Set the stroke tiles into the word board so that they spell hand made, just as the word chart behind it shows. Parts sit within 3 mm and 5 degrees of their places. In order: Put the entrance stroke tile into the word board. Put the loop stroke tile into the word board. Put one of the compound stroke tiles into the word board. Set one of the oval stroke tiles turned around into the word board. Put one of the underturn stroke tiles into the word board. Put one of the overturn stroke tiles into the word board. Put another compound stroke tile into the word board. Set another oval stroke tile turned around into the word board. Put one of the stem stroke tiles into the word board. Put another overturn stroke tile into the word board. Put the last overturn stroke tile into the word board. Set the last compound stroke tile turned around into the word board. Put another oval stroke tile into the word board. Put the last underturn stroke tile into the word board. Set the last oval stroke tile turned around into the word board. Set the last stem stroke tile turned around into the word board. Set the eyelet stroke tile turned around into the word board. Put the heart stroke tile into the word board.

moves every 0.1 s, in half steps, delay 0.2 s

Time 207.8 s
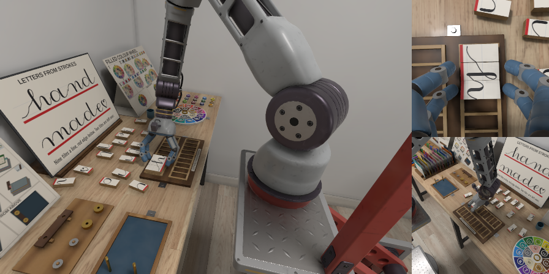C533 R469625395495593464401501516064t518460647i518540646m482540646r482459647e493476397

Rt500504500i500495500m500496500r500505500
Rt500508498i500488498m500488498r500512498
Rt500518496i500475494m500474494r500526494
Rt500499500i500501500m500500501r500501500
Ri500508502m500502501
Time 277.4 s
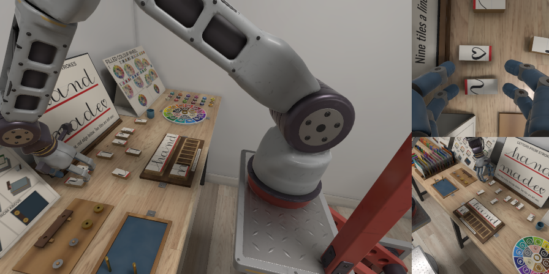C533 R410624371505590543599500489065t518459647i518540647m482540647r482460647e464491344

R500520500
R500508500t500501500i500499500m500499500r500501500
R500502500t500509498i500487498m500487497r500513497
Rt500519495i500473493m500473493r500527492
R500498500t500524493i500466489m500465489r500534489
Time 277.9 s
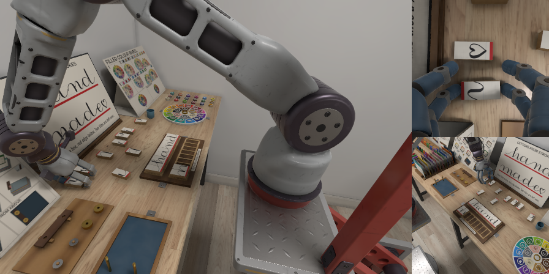C533 R411629371505590543599500489054t518465647i518535646m482536647r482465647e462495344

R500486500500502500500t500494502i500508502m500500501r500499501
R504474501500506500500m500501501r500498501
R521464506500522500500t500484504r500498501
R540464513501542499500
R561468519501566499500i500504500
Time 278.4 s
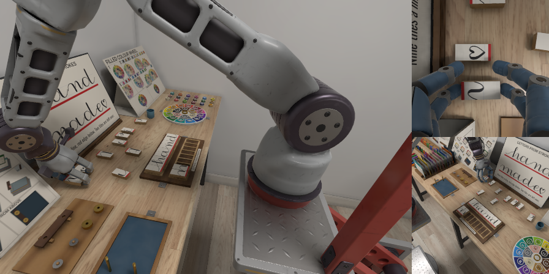C533 R412624372508590543598500482047t518467647i518530646m482535647r482465647e464491345

R577476523500582497500r500501500
R584480524500588497500
R583486523500590494500
R583490523500592494500r500502499
R580492523498592496500m500499499
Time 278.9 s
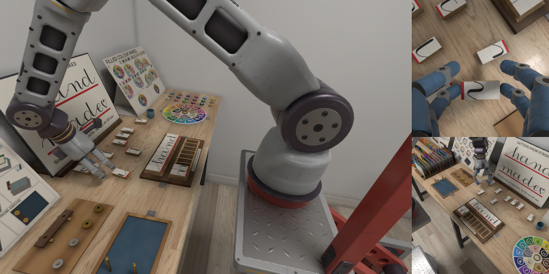C533 R433618377536589528562499422052t518466646i518534647m482535647r482464647e467486354

R580492523497590497500m500498499
R579496525497590497500
R579496525497590497500r500502500
R579498525497590497500
R579498525497590497500m500498500
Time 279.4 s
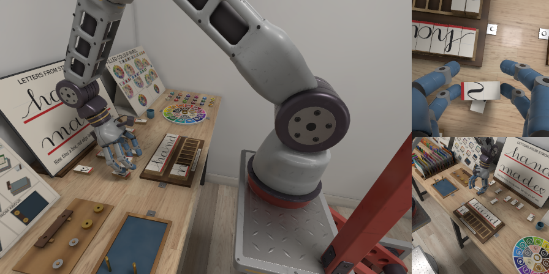C533 R454616382546588490483497401052t518466646i518534647m482535646r482465646e475481372

R576500525497588497500r500503500
R576502525496588499500
R576504525494588500500
R576504528496590502500
R573506528497588500500m500497500
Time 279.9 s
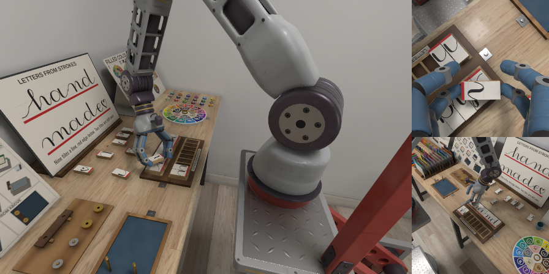C533 R474616387524587456416496446052t518466646i518534647m482535646r482465647e490475392

R566508524497578500500
R556508520497564500500
R540510513499546501500m500497500
R524510509500528500500
R511508505500514500500
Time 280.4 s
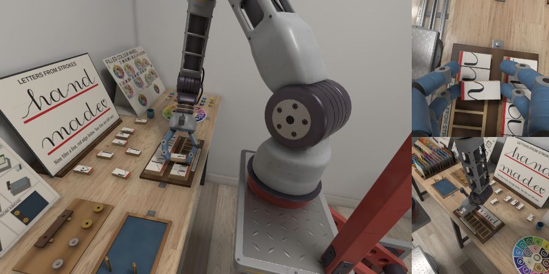C533 R489618392491586449401494509052t518466646i518534647m482535647r482465647e508472407

R504502501500504500500
Rr500503500
Rm500496500
R500502500
R499510499
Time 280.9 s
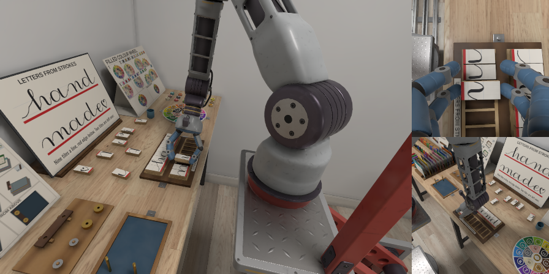C533 R490619393488586450401495515052t518466646i518534647m482535647r482465647e509473408

R499518499r500504499
R499520499m500497499
R500518497
R501512499
R504504504
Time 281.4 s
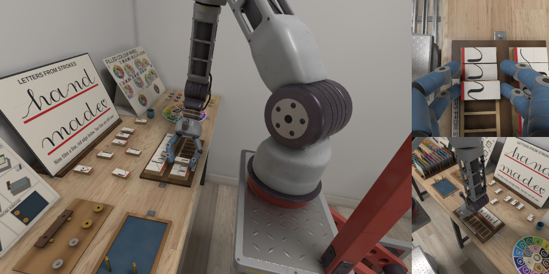C533 R490623392488586450401495515052t518466646i518534647m482535647r482466647e507476410

R502504504500500494500
R499506501500500489500t500498500i500502500m500498499r500501499
R496508499t500494500i500505500m500502500r500497500
R498506496t500494500i500506500m500504500r500495500
Rm500505500r500495500
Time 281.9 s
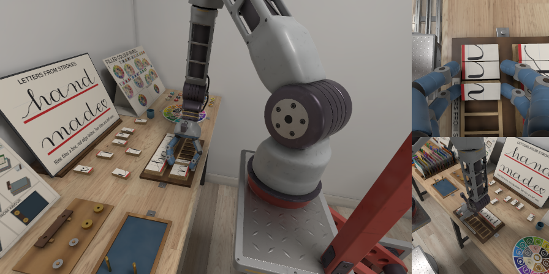C533 R490625392492586450401500515056t518464646i518536647m482535646r482465646e505477410

R499500499r500496500
Rm500503500
hold
R500498500
R500488500
R497474500
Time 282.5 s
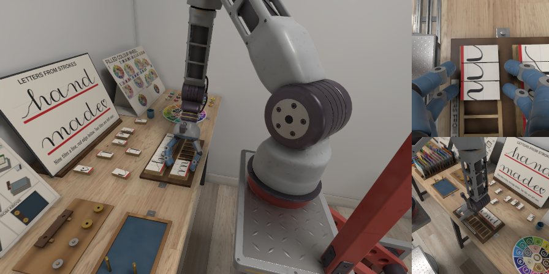C533 R490625392492586450401500515064t518460646i518540646m482540646r482460646e505478410

R480468509
R457468520
R430474530
R413482536500502500500
R404490541
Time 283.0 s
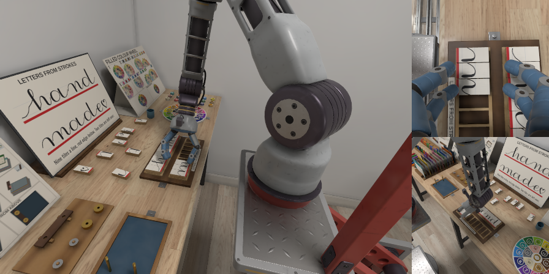C533 R484618395492586450401500515064t518460646i518540646m482540646r482460646e505473405

R405494542
R404498541501502501500
R404502541
R402504542503502500500
R404506544
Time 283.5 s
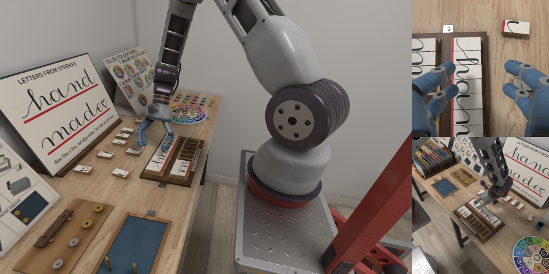C533 R458616406492586450401500516064t518460646i518540646m482541646r482460646e495480404

R405508542
R406512541
R418514535501502501500
R431516529
R452516521
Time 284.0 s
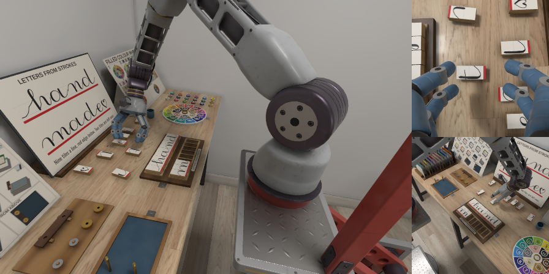C533 R433619417492587451401501517064t518460646i518540646m482541646r482460646e484494407

R471514514
R487508507
R496504502501500501500
R500500500
hold
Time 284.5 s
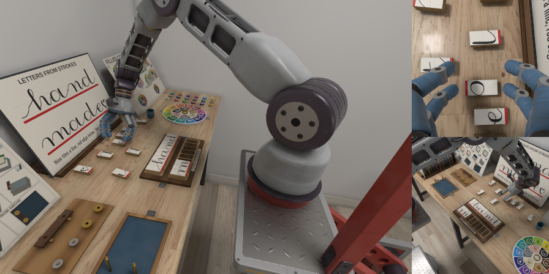C533 R424622421492587452401500517064t518460646i518540646m482541646r482460646e481501408

R500504500
R500520500
R500536500500498500500t500502500i500498500m500498500r500502500
R500534500t500505500i500495500m500495500r500505500
R500522500
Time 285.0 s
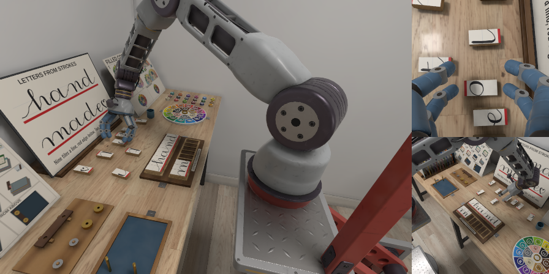C533 R424625421491587452401500517064t518460646i518540646m482541646r482460646e480503408

R500510500t500504500i500495500m500495500r500505500
Rt500509499i500487498m500487498r500513498
Rt500501500i500499500m500499500r500501500
R500498500i500501500m500500501
R501486499i500505501r500500501
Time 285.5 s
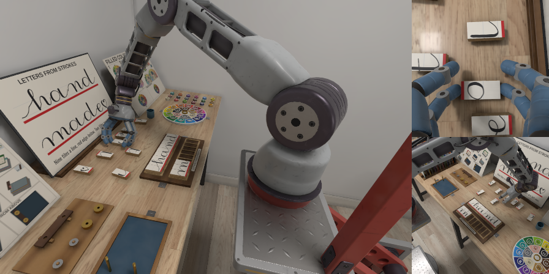C533 R424629421492587452401500516045t518469646i518530646m482534646r482466646e479506409

R504474498m500499500
R520464494
R539460488499498501500m500498499
R566462480
R586470474496500502500r500502499
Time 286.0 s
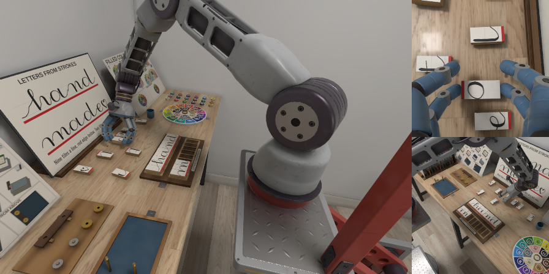C533 R427623420492587452401499516052t518466646i518534647m482535647r482465647e483498407

R595478469496500502500
R598484469496500502500m500498500
R600490467496498502500r500502500
R601494469496498502500
R598498469496498502500
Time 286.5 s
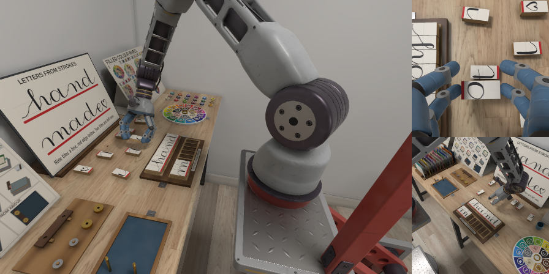C533 R450616413490586450401497516052t518466646i518534647m482535647r482465646e495483407

R600500470497498503500r500503500
R600504470496500502500
R598504469496500502500m500497500
R587508472
R571510477497498500500
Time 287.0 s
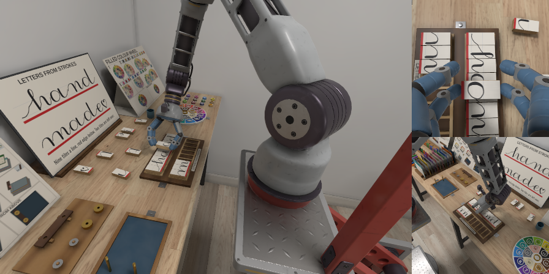C533 R477616404487584447401495516052t518466646i518534647m482535647r482465647e507475410

R549514483
R531512491r500503499
R514508497
R504502498500500500500m500497499
hold
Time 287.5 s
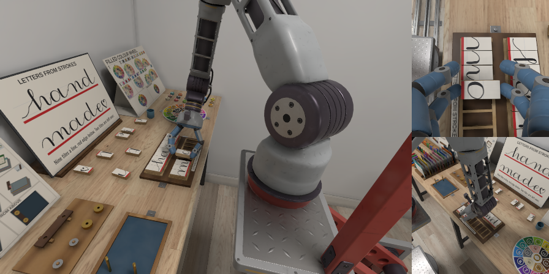C533 R491619399487583445401495515052t518466646i518534647m482535647r482465647e512475413

hold
R500510500
R499520499
R499522499r500504500
R499518499
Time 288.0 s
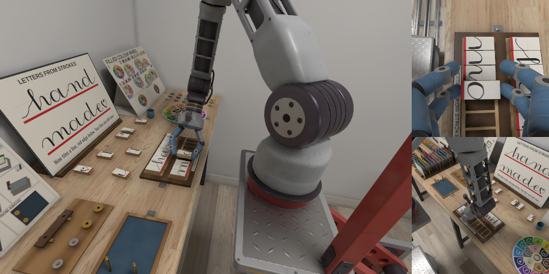C533 R491620399487583445401495515052t518466646i518534647m482535646r482465646e511477414

R501512501
R504506504m500496500
R502504504500500494500
R496506502500500489500t500498500i500502500m500498500r500501500
R496506499t500495500i500506500m500502500r500497500
